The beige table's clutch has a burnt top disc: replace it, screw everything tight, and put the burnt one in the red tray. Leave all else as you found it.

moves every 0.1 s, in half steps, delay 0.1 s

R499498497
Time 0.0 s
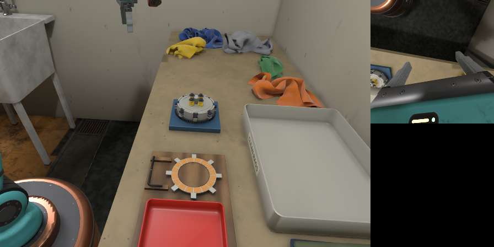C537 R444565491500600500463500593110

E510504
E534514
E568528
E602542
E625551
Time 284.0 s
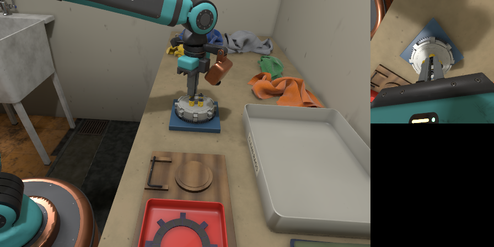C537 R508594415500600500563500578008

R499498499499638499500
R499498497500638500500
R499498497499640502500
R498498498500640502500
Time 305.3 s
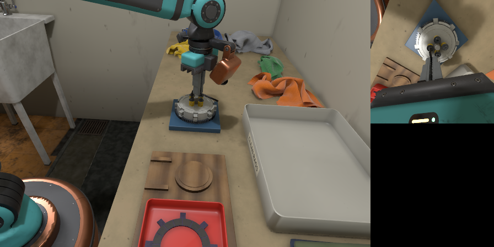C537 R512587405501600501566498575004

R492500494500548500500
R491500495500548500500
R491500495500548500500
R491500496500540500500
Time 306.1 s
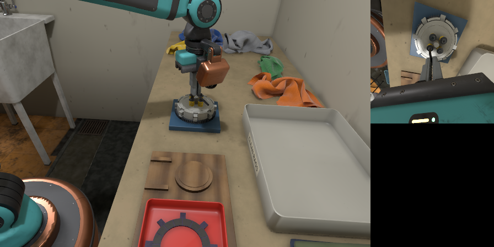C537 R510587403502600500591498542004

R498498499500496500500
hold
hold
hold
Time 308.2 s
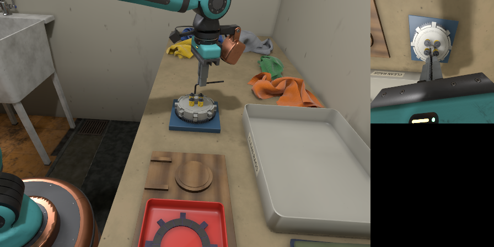C537 R515583412500600501462499593004

R490498522503360499500
R488498520500358500500
R486498516500358500500
R485498512500358500500
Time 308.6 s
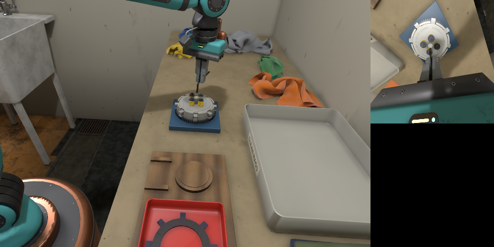C537 R514583417499600502406499535004

R484498504500360500500
R486500499500360500500
R487502494500360500500
R490506488499362502500
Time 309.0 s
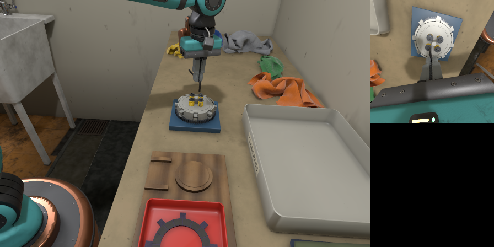C537 R512583418499600500411499454004

R490508484500372500500
R494506487500412500500
hold
hold
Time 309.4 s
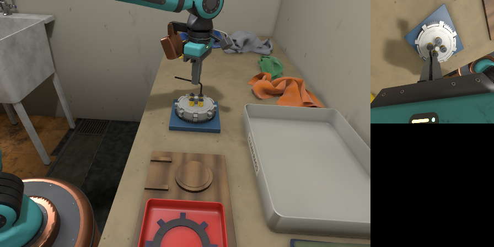C537 R510585416499600499468499405004

hold
hold
hold
R498500501500504500500
R498504501500508500500
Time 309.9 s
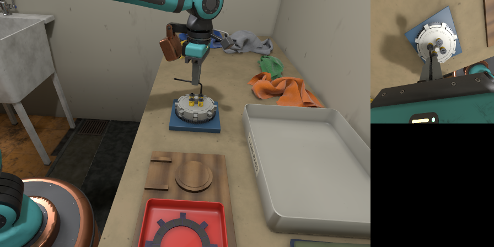C537 R510585416499600499470499405004

R499506503500510500500
R499506503500512500500
R499504503500514500500
R499504503500518500500
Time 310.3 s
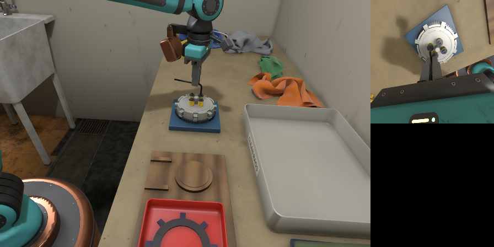C537 R510586416499600499465499406004

R499504503501526502500
R502500506501540502500
R504498509500572500500
R509498513500602500500
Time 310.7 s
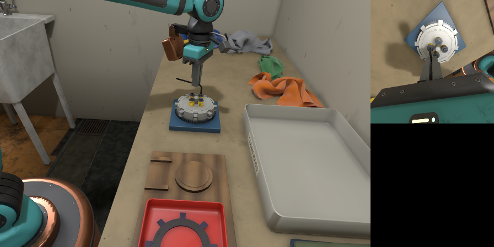C537 R511586417498600499449498414004

R513498513500624500500
R517498512501630499500
R520498507501632498500
R521498503501632498500
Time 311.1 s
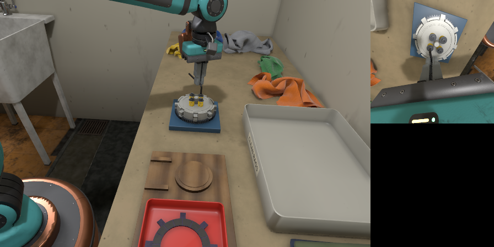C537 R514587419498600500403498477004

R521498499500634500500
R520498493500634500500
R520498489500634500500
R516498486499632498500
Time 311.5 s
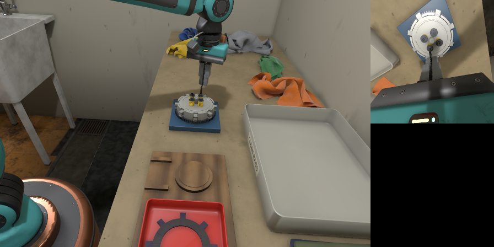C537 R517587419498600502410498544004

R513498483499632498500
R509498481499632499500
R505498476500634500500
R502500477499630502500
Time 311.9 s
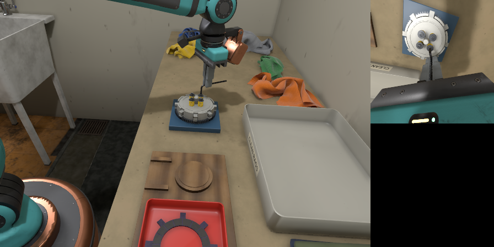C537 R520587416501600502467498594004

R499500479498614501500
R495498484498592500500
R494498487498570500500
R493498489500556500500
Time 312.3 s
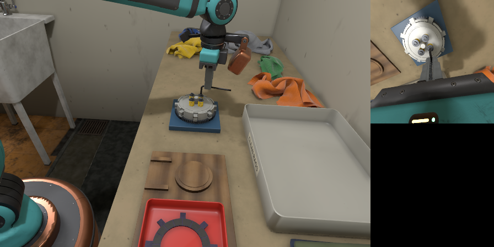C537 R520587413502600501530498595004

R493498492500550500500
R494498492500548500500
R493498492498548501500
R493498493498546501500
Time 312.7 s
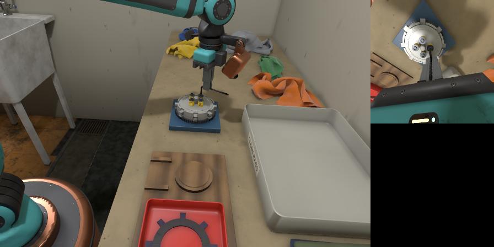C537 R519587412502600501560498580004

R492498493498546501500
R492498494500548500500
R492498494500548500500
R491498495500548500500
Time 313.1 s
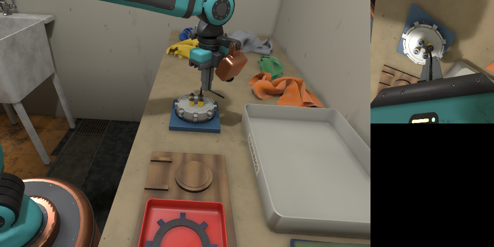C537 R518587411502600500577498563004

R489498494500548500500
R489498495500548500500
R490498497499540502500
R493498496499532502500
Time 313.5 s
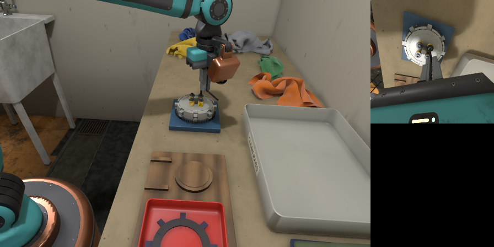C537 R517587410503600500592498539004

R493498497499524502500
R498498499500496500500
hold
hold
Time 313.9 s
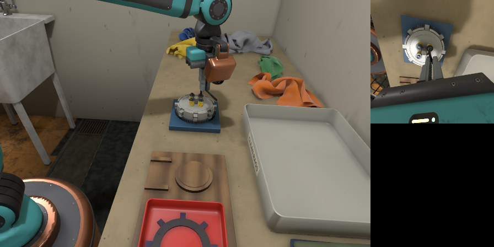C537 R517587410503600499593498536005

hold
hold
R498498499500490500500
R501498498501480503500
R501496498501480503500
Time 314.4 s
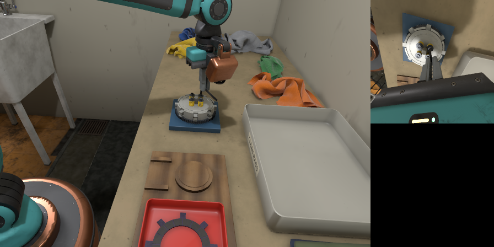C537 R517587410502600499592498540004

R500494500
R500488500
R500482500498492499500
R505480503500462500500
